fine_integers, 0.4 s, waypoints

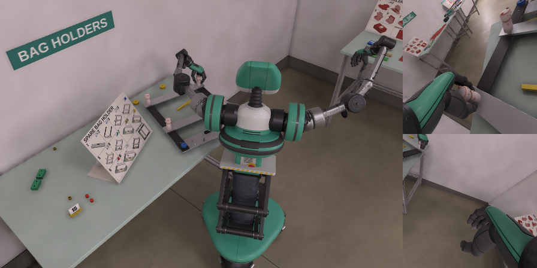R 475 -522 356, 0 1 -100, 83 56 1, 45, tips 15 17 124, 21 76 125, 4 76 125, -13 77 122, -28 79 109. L 614 404 63, -1 0 -100, -16 99 0, 23, tips 16 -28 124, 24 -67 125, 7 -66 125, -10 -43 56, -22 -42 51. Base. Camera -1289 -26 1361, 72 16 -67, 20 -98 -2
47495,-52167,35639,14656,27787,108,4453,1505,1684,12428,2102,7640,12503,360,7635,12513,-1295,7680,12197,-2765,7882,10890,61449,40432,6257,2508,-31265,-18,2340,1610,-2814,12392,2379,-6662,12507,654,-6645,12476,-997,-4331,5579,-2206,-4195,5097,0,0,0

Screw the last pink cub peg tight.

47500,-52161,35581,14657,27790,102,4453,1505,1684,12428,2102,7640,12503,360,7635,12513,-1295,7680,12197,-2765,7882,10891,61476,40429,6214,1215,-31348,45,854,1588,-4972,11691,2248,-5633,12204,604,-5624,12154,-1006,-4354,5556,-2171,-4200,5111,3,-2,-1
